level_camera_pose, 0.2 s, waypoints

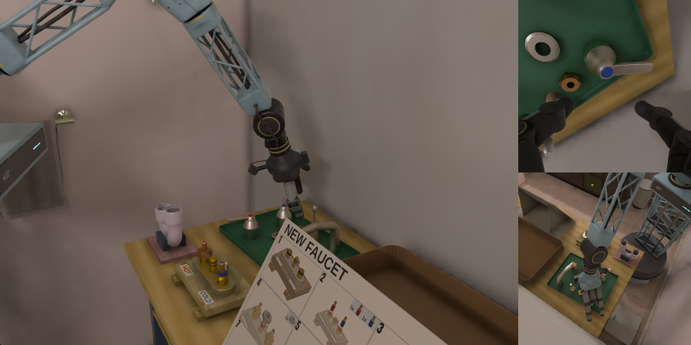R 107 560 1231, 31 92 24, 6 -27 96, 80, tips 0 -53 176, 30 125 157, 0 51 178, -30 124 157. Camera 1453, 0 36 93, 100 1 0
R527640558531592524506473596080t500500500i500500500m500500500r500500500

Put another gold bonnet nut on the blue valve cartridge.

R527639551525596515520480596059t500512488m500488488r500500501
